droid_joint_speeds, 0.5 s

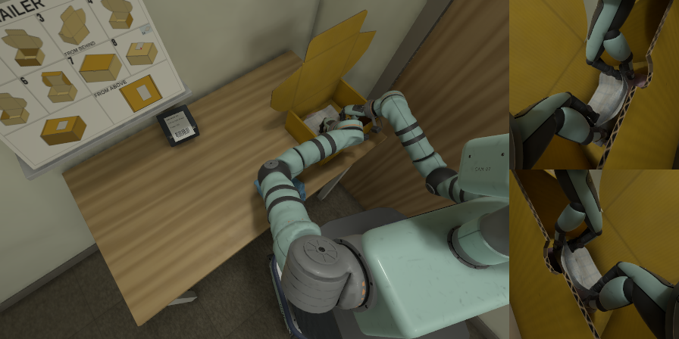R joints 29 18 -8 91 63 -86 2, 541 -165 51, 5 2 -100, 75 66 5, 0, tips 12 30 106, 14 42 105, 3 43 106. L joints 63 10 -68 79 46 -97 108, 509 -71 51, 5 2 -100, -100 2 -5, 2, tips 14 -28 106, 20 -42 106, 3 -42 106. Torso joints 267. Base. Camera 63 358 897, 40 -14 -91, -27 -96 3

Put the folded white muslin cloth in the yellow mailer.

[-0.02, 0.01, 0.00, 0.04, 0.02, -0.02, 0.02, 0.53, -0.004, -0.075, 0.010, 0.004, 0.071, 0.010, -0.001, 0.055, 0.004, -0.02, 0.01, 0.01, 0.05, 0.00, -0.04, 0.03, 0.53, -0.002, 0.070, 0.011, 0.002, -0.069, 0.010, -0.001, -0.055, 0.006, 0.000, 0.000, 0.000, 0.000]
